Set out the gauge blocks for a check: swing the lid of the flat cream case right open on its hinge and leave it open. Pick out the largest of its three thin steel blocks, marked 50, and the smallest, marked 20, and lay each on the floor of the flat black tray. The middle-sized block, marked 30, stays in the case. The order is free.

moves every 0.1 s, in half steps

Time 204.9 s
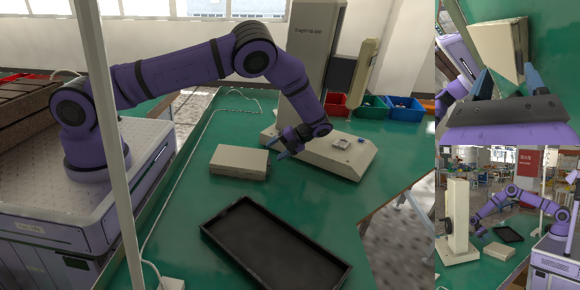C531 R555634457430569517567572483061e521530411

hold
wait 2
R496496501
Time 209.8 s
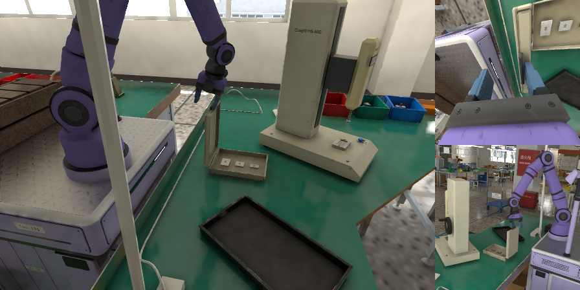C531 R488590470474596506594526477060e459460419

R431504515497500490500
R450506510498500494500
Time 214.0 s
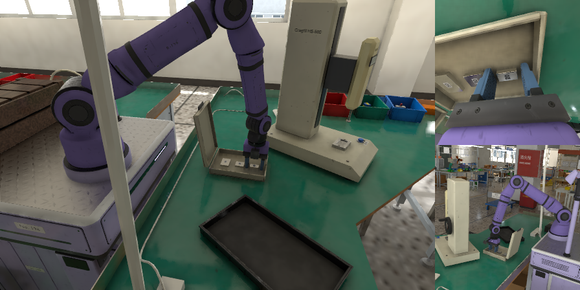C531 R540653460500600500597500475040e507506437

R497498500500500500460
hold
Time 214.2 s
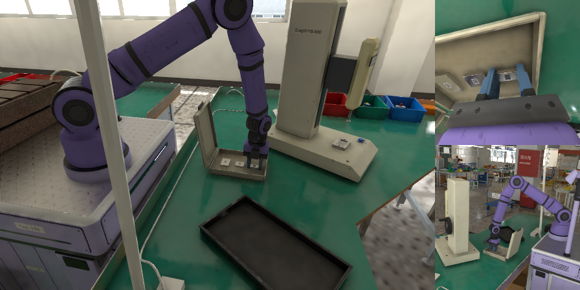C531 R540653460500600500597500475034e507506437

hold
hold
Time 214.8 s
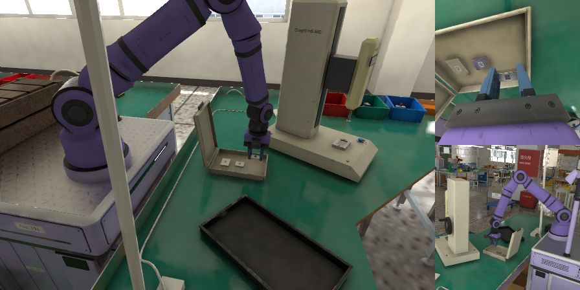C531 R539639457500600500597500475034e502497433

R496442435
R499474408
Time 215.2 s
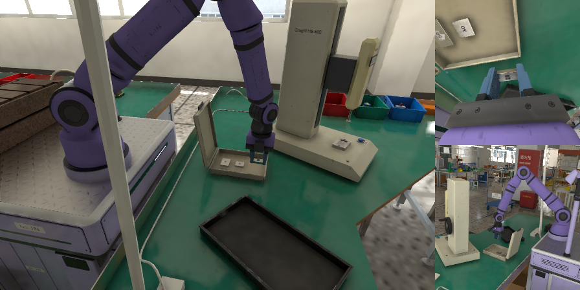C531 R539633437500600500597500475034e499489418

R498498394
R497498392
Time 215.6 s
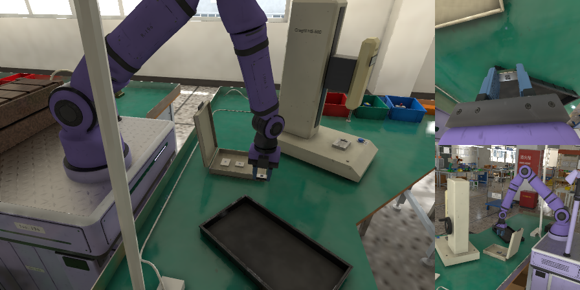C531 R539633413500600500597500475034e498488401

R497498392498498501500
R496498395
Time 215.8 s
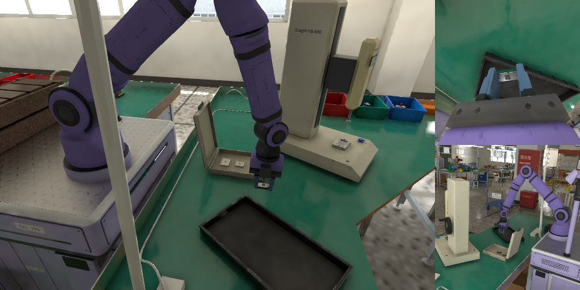C531 R539633402499600500597501476034e496488393

R498498394
R498498394
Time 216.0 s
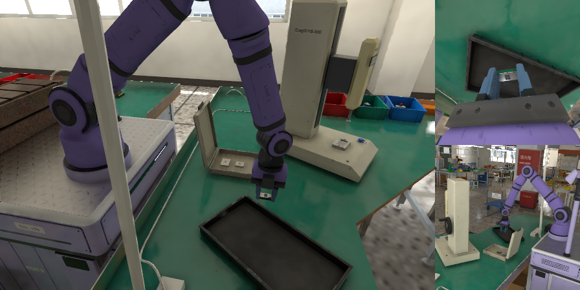C531 R538633390499600500597501476034e495489384

R498498394
R498500394e480508430
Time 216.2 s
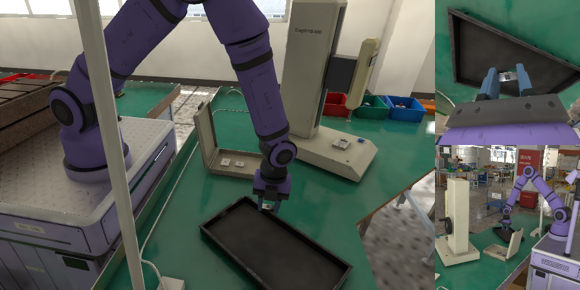C531 R538633378499600500597501476034e492489376

R497508397e484516432
R497520407499500498500e490526437
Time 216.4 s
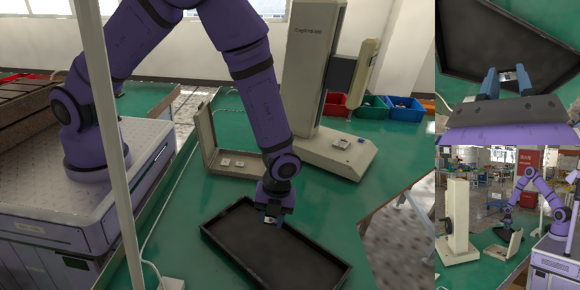C531 R538635366499600500597501476034e490491368

R499542438e510538457
R498556471e528546481
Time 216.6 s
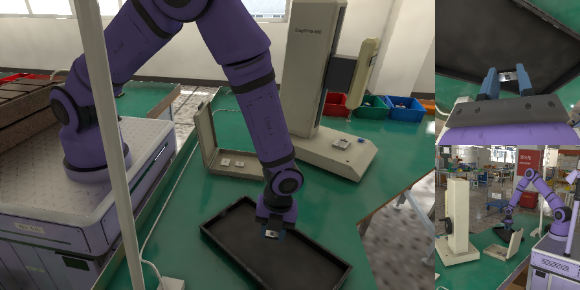C531 R538641361500600500597500476034e491495362

R498540494e523532498
Re510510503
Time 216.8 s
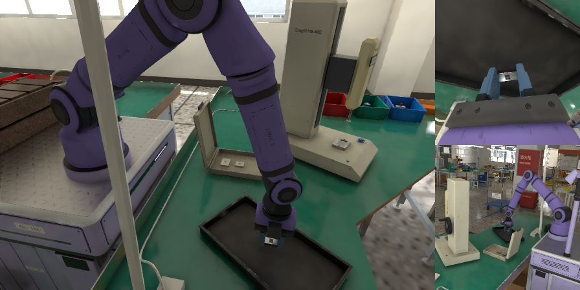C531 R538644360500600500597500476034e494499362

hold
R498498501
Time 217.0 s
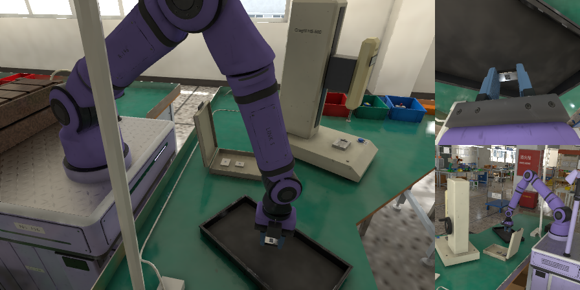C531 R538644360500600499597500476034e494499362

hold
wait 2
R500496503
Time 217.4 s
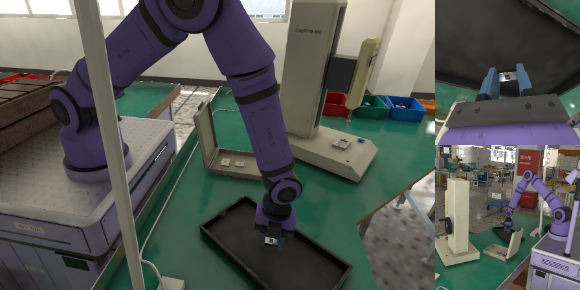C531 R538644360500600499597500476034e494499362

hold
hold
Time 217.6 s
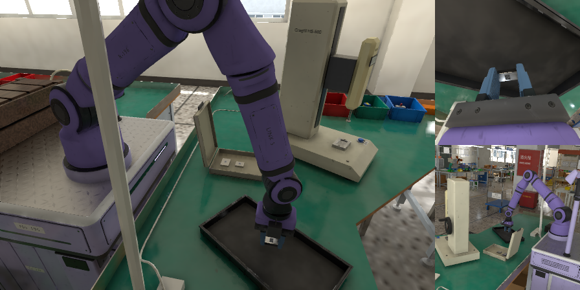C531 R538644361500600499597500476034e494499362

hold
R498516501
R498534501
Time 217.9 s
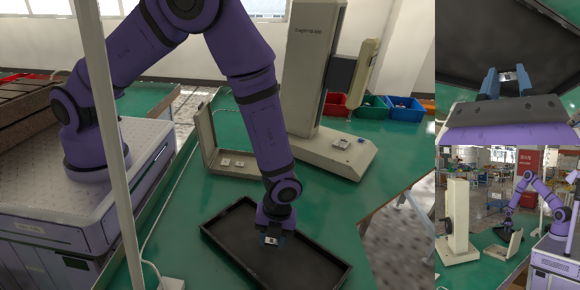C531 R538646361500600499597500476034e495500362

R498540501
R500532500
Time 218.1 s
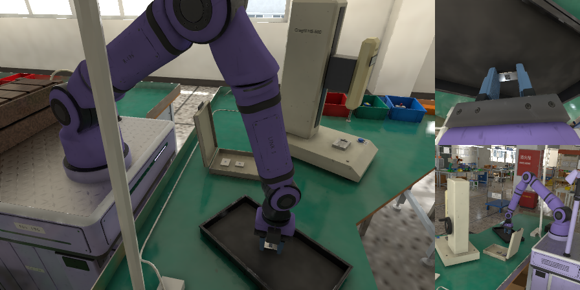C531 R538650360500600499597500476034e497504362

R498520501
R498508501502500499515
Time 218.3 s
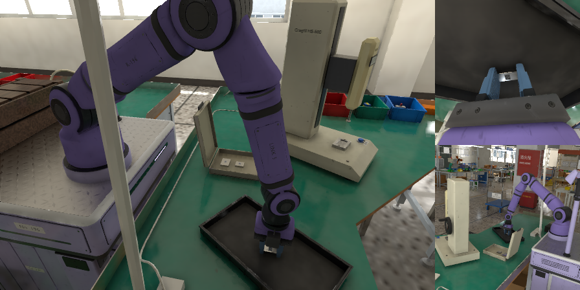C531 R538653360500600499597500476034e499506362

R498502501
R498500501500500500500
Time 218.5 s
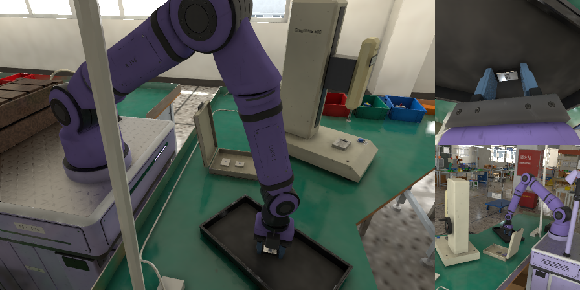C531 R538654360500600500597500476049e499507361

hold
hold
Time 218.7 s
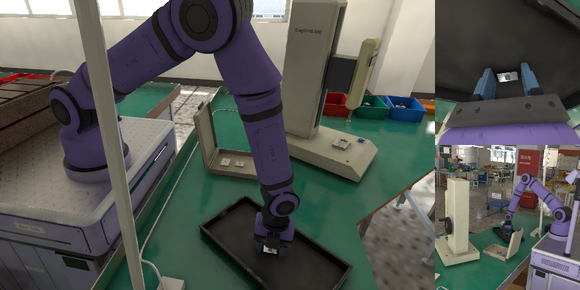C531 R538654361500600500597500476049e499507361

hold
R498466501
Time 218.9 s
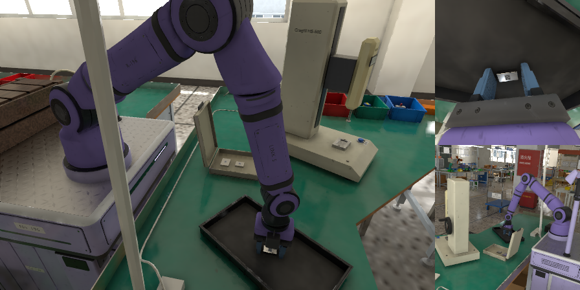C531 R538653361500600500597500476049e499507361

R498432504
R496414518
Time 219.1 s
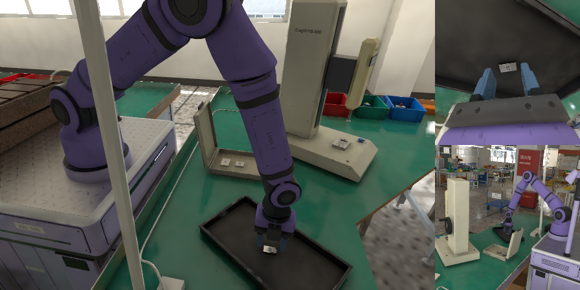C531 R538644361500600500597500476049e495501361

R492418536
R487440565
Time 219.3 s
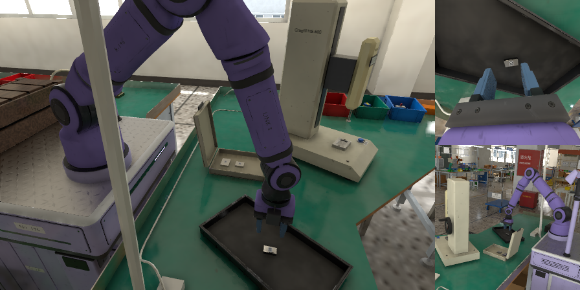C531 R537636366500600500597500476049e491494364

R482468589
R480488603
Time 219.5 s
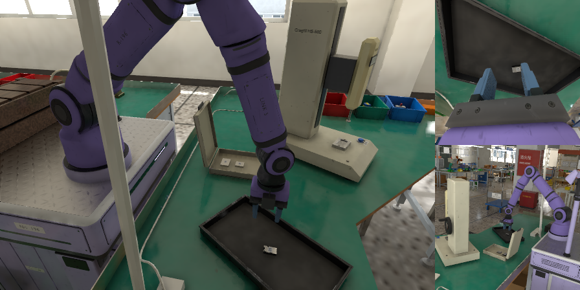C531 R535634377500600500597500476049e490490371

R480496603
R480498603
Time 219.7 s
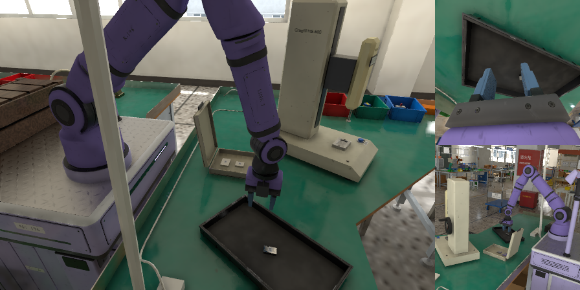C531 R533634388500600500597500476049e492488379

R478498604
R480498600
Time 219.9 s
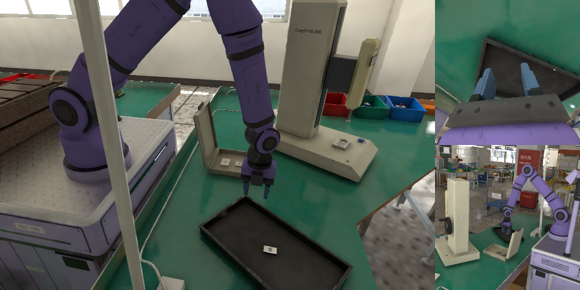C531 R531634399500600500597500476049e494486389

R480498600
R479498601
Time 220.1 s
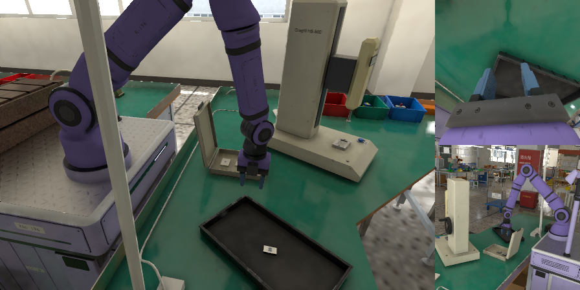C531 R529634411500600500597500476049e495486397

R480498600
R480498603
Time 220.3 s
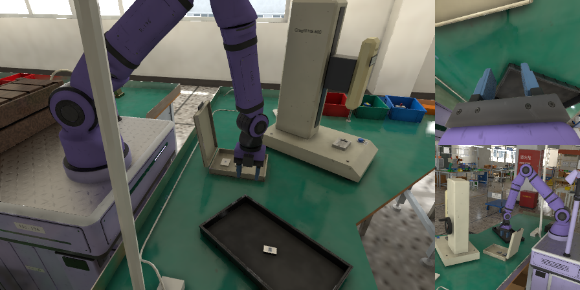C531 R527634422500600500597500476049e495485407

R480498603
R480498600
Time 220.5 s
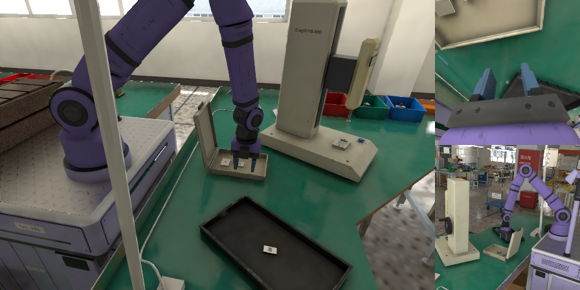C531 R525634433500600500597500476049e495485415

R480498603
R480500600e487504585
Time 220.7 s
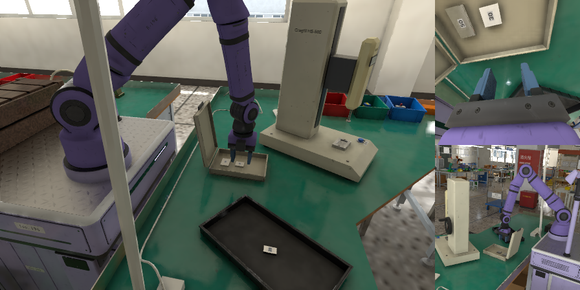C531 R523634445500600500597500476049e494485424

R477502600e485506584
R472506596e485510576
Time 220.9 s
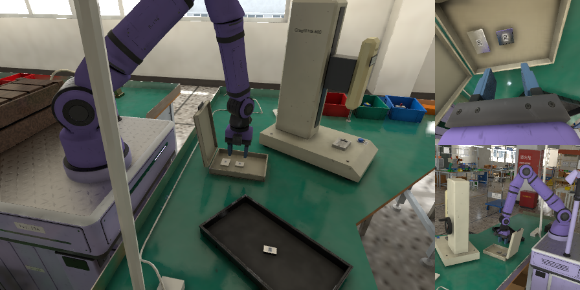C531 R521634456500600500597500477049e492485434

R465514584e487514572
R459524556e492516559
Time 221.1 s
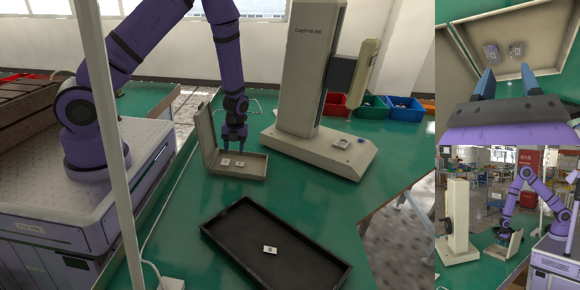C531 R517636464500600500597500477049e490487442

R462526526e497516542
R476516505e500510520
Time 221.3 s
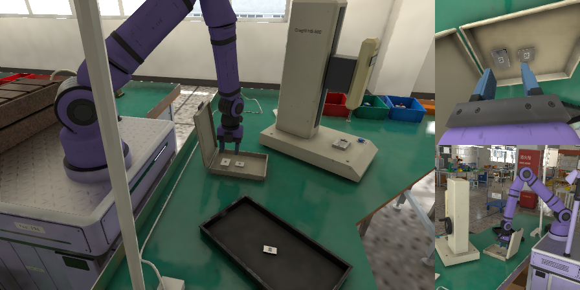C531 R513639466500600500597500477049e490489447

Re501504504
R497498500
hold
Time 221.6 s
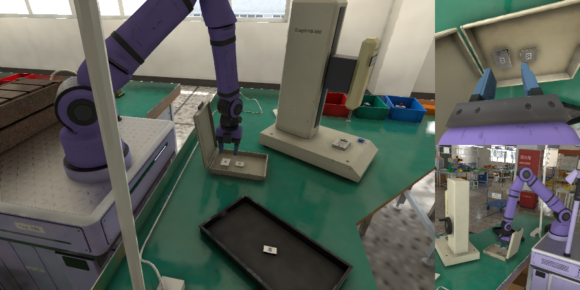C531 R513640466500600500597500477049e490489448

hold
hold
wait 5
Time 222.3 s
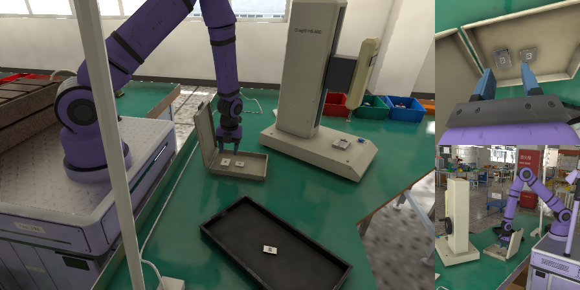C531 R513640466500600500597500477049e490489448

R498498497
hold
